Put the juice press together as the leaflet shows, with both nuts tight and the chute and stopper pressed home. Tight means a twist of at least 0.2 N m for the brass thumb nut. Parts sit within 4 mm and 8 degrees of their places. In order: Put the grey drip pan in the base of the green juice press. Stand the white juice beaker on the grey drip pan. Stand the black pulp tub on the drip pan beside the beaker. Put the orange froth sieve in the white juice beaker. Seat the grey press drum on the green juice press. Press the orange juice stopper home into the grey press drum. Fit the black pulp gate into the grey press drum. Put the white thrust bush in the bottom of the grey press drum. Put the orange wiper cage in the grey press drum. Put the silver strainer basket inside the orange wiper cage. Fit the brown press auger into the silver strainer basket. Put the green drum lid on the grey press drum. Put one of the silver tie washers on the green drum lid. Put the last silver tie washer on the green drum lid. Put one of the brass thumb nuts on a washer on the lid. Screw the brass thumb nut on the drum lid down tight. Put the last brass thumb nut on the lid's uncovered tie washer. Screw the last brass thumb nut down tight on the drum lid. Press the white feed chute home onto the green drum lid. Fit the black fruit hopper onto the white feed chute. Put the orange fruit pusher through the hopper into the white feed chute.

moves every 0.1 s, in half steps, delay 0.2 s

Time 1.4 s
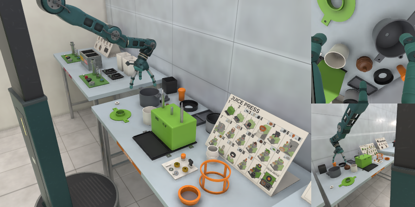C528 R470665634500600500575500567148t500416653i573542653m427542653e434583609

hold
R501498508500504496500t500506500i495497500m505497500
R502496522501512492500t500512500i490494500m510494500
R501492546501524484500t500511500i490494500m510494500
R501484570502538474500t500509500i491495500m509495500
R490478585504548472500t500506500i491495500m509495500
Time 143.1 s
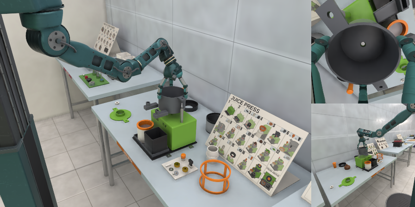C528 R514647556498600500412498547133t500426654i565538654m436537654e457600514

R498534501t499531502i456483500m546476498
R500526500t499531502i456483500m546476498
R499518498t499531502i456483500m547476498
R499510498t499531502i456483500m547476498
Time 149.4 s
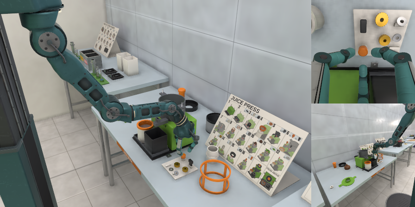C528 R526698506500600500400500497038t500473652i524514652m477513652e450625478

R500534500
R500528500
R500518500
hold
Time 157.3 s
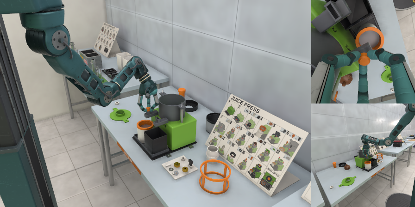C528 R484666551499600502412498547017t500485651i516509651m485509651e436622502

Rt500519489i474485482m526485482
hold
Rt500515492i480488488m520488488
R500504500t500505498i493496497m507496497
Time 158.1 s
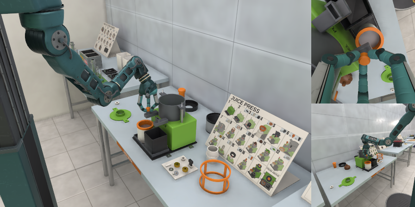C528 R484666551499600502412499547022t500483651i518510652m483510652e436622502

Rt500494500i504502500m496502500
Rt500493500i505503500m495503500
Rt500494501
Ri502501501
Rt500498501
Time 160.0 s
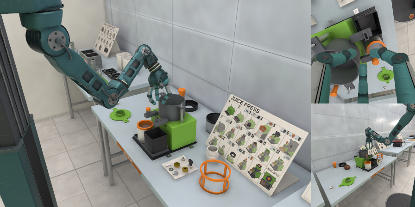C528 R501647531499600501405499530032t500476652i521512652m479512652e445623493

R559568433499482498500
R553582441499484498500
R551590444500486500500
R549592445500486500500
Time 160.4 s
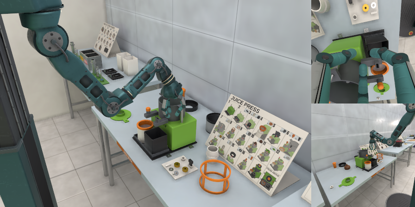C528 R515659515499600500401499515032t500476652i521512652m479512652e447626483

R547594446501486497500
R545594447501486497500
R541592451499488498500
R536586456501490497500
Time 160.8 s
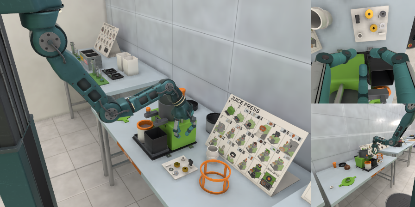C528 R526679503499600500400499504032t500476652i521512652m479512652e449626477

R525566465501492497500
R518542478
R509520491499498498500
hold
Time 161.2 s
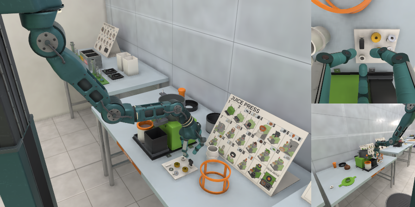C528 R533695494499600500400499498032t500476652i521512652m479512652e454624474

hold
R498500501
hold
R500508500502500499500
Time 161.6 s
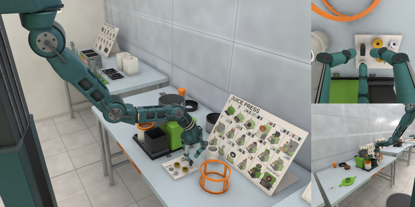C528 R533697493500600499400500497032t500476652i521512652m479512652e454624474

R501516502
R500524500
R500528500
R500526500
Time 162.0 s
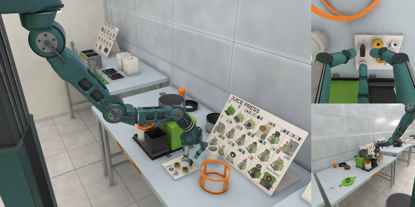C528 R533699494500600500400500497032t500476652i521512652m479512652e455623474

R500518500
hold
hold
hold
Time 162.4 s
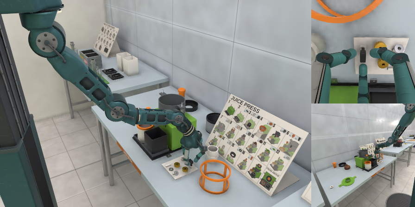C528 R533704494500600500400500497032t500476652i521512652m479512652e457622475

hold
Rt500504500i496498500m503498500
hold
Rt500504500i496498500
Rt500504500i496498500m503498500
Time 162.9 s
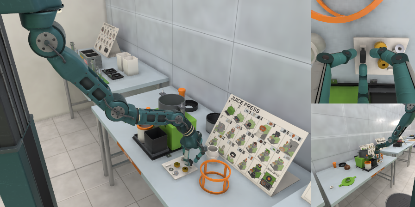C528 R533704494500600500400500497027t500479652i519511652m481511652e457622475

Rt500504500i496498500m503498500
Rt500504500i496498500m503498500
Rt500504500i496497500m503498500
Rt500504500i496497500m503498500
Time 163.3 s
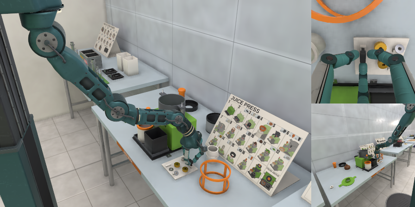C528 R533704494500600500400500497018t500483652i515509653m484509652e457622475

Rt500504500i495497500m503498500
Rt500499500i500500499m504498500
Rt500503498i495497497m503498498
R500502500t500506497i492495495m506496496
Ri493496496m504498497
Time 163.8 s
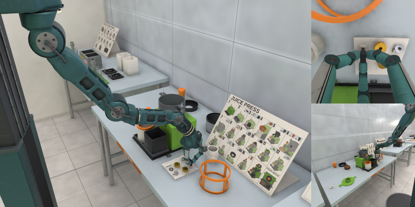C528 R533704494500600500400500497015t500484653i513508653m487508653e457622475

Rt500504499i495497498m502498499
Rt500504498
hold
hold
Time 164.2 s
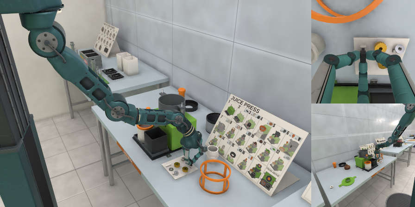C528 R533704494500600500400500497013t500485653i512507652m487507652e457622475

R500494500
R500484500i495496497m503498498
R500468500i495496497
R500458500i494496497m504498498
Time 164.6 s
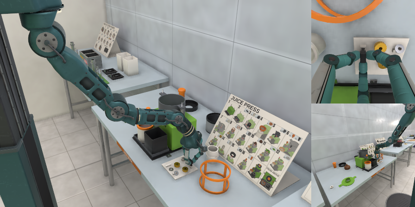C528 R533703494500600500400500497013t500486652i512507653m487508652e456623474

R498460501t500505498i495496497
R500468500i495496497
R500482500i494496497
Ri494496497m504497498
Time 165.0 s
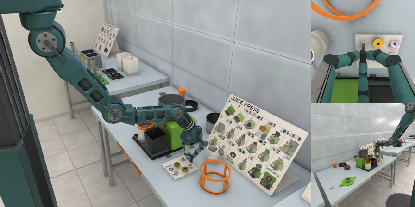C528 R533695494501600500400501497013t500486652i512507652m487507652e453625474

Ri494495497m504497498
hold
R498498501t500506498i494495497m504497498
R493488508502500499500i494495497m504497498
R482472518504500498500i494495496m504497498
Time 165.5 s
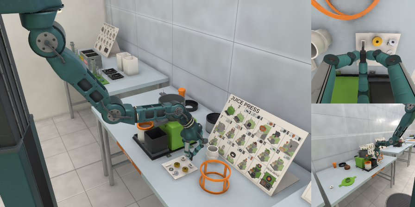C528 R533694494500600500400500497012t500486652i512507652m487507652e453625474

R466448535505500496500t500506497i494495496m504497498
R452428548506500495500i494495496m504497498
R445416551506502495500i494495497m504497498
R441412553509502496500i494495497m504497498
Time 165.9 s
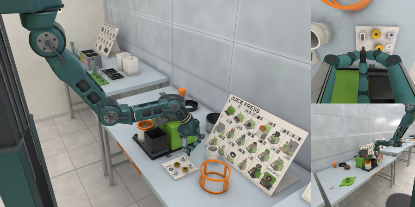C528 R528685499503600503400503497012t500486652i512507652m487507652e445629474

R439412557509500496500i494495497m504497498
R437416558508500494500i494494496m504497498
R431426560510500493500i494494496m504497498
R427440565513500494500i494494496m504497498
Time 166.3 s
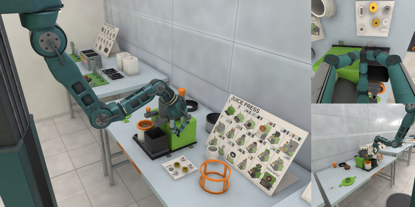C528 R515666511508599509400508498012t500486652i512507652m487507651e437631476

R424464564513500494500i494494497m504497498
R427486560510500493500i494494497m504497498
R447502546508500494500i494494497m504497498
R469510528505500497500i494494496m504497498
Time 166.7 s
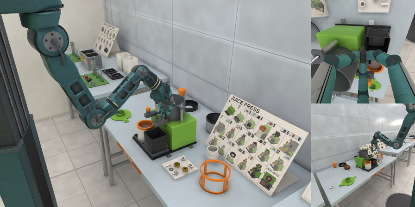C528 R499655525514597518401515499012t500486652i512507652m487507651e429633477

R488508512i494494496m504497498
R496504502i494494496m504497498
Ri494494497m504497498
Ri494494497m504497498
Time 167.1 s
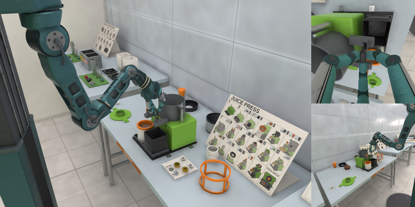C528 R493656530517596520401517500012t500486652i512507652m487507651e426634476

Ri494494497m504497498
R500500500500502500500i494494496m503497498
R500502500499502498500i494494496m503497498
R500506500i494494496m503497498
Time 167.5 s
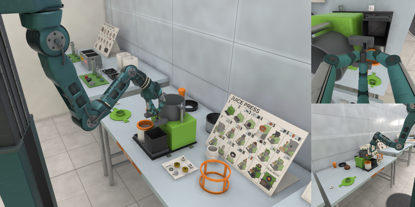C528 R493657530516596520401517500012t500486652i512507653m487507651e426634476

R500508500i494494496m503497498
R500508500i494494496m503497498
R500508500i494494496m503497498
R500506500i494494497m503497499
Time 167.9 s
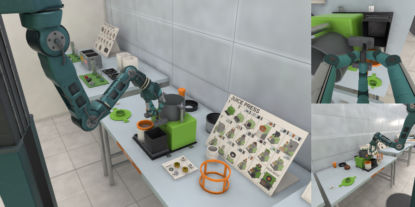C528 R493658530517596520402517501012t500486652i512507652m487507651e425634475

R502504499i495494497m503497499
R500504500i495494497m503497499
R500502500i494494496m503497498
R499500498i494494496m503497498
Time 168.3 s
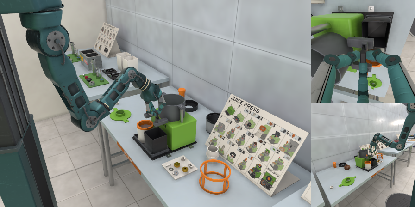C528 R494659530517596520402518501012t500486652i512507653m487507652e425634475

R500500496i494494496m503497498
R499502494i495494496m503497498
Ri495494496m503497498
R499500498495500503500i495494497m503497499
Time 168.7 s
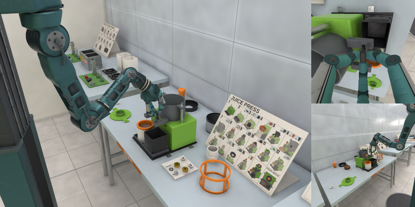C528 R493659530517596520402518501012t500486652i512507652m487507652e425635475

R503500501490500507500i494494497m503497499
R505502506486500511500i494494497m503497499
R506502508484500512500i494494496m503497498
R506502508483500511500i494494496m503497498
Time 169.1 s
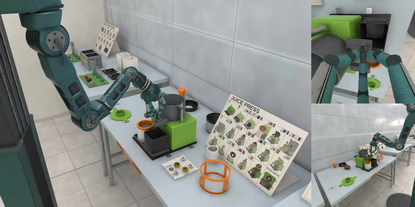C528 R493660529514598515401514500012t500486652i512507652m487507652e428633478

R505502506483500511500i494494496m503497498
R504502507486500511500i495494497m503497498
R504502507489500510500i495494497m503497498
R503502505494500505500i495494497m503497499
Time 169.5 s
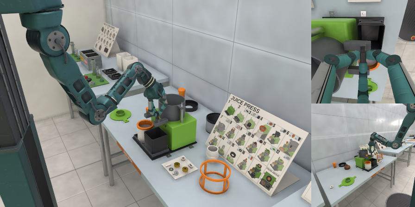C528 R494660531505600503400505499012t500486652i512507652m487507652e434630485

R501500502i494494497m503497499
Ri494494496m503497498
Ri494493496m503497498
Ri494493496m503497498
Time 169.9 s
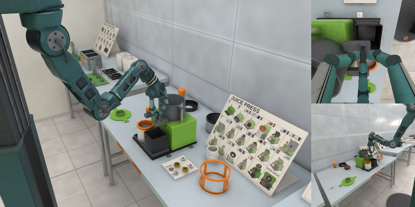C528 R495661531502600499400502499012t500486652i512507653m487507652e435629487

Ri495494497m503497499
R501504502i495494497m503497499
R501510502i495494497m503497498
R500514500i495493497m503497498
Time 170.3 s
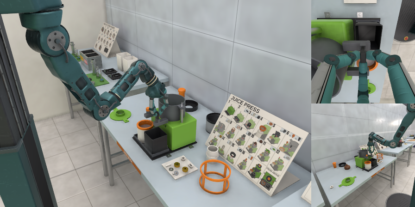C528 R495661531502600499400502499012t500486652i512507652m487507652e435629487

R500512500i495493497m503497498
R500510500i495493496m502497498
Ri495493496m502497498
R500504500i495493496m502497498
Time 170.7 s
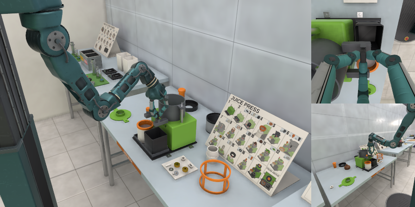C528 R495663532502600499400502499012t500486652i512507653m487507652e435629486

Ri495494497m502497499
Ri495494497m502497499
Ri495494497m502497499
Ri495494497m502497499
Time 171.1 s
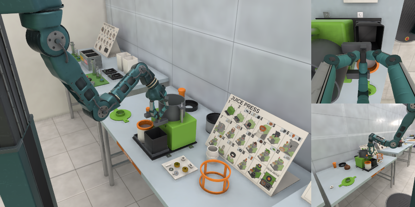C528 R495664531502600499400502499012t500486652i512507652m487507651e435629486

Rt500505498i496495498m502498499
Rt500502499i499498499m501499499
Rt500499500i501500500m499500500
Rt500498500i501501500m499501500
Rt500498500i502501500m498501500
Rt500498500i502501500m497502500
Rt500497500i503502500
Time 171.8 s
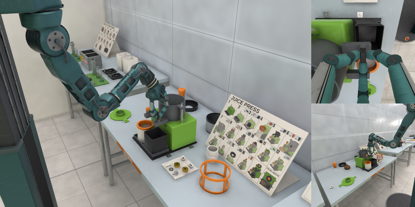C528 R495664532502600499400502499015t500484652i514508653m486508652e435630486

Rt500497500i503502500
Rm499501501
hold
Rt500499500
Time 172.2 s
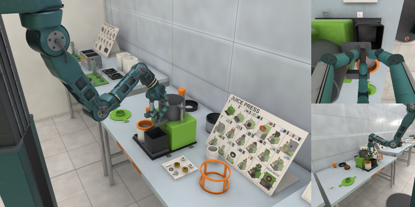C528 R495664531502600499400502499022t500481652i516510652m484509652e435630486

Rm499500500
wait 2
R500488500t500495500i505503500m495503500
R500472500t500490500i509505500m491505500
R500448500
R500432500
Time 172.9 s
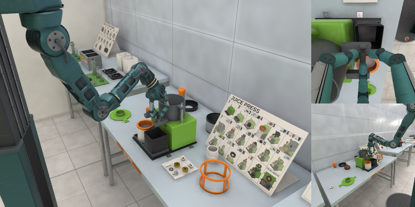C528 R495662531502600499400502499028t500477652i519511652m481511652e435629487

R500438500
R500454500
R500476500
hold
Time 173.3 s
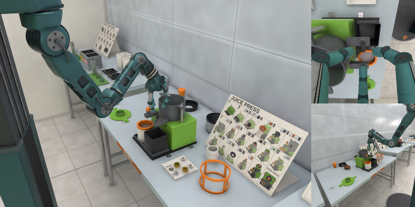C528 R495650531502600499400502499044t500470652i526515653m474515652e438627490

hold
hold
B501500504
B503500512
B505500522
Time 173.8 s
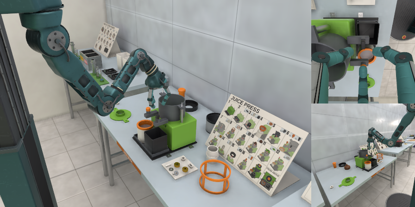C528 R495648532502600499400502498044t500470652i526515653m474515652e439626491

R501500502 B507500530
B509500538
B511500546
B513501553
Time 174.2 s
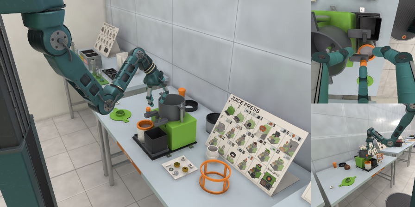C528 R492648539502600499400502491044t500470652i526515653m474515652e439626496

B514501559
B515501564
R499500502 B517501569
B518501574
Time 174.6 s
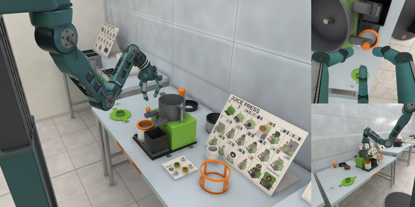C528 R482648556502600499403502475044t500470652i526515653m474515652e437626505

B519501577
B519501580
B520502582
B520502583
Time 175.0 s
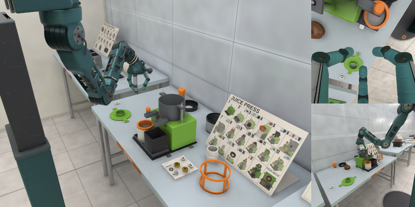C528 R465648577502600500411502454044t500470652i526515653m474515652e432626517

B520502582
B520502581
B519502578
B518501575
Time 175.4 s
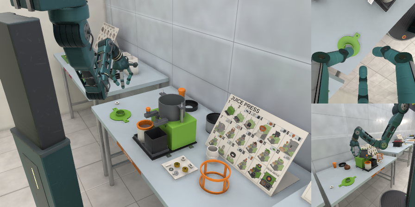C528 R440648594502600500426502433044t500470652i526515653m474515652e424626528

B517501571
B517501568
B515501563
B513501557
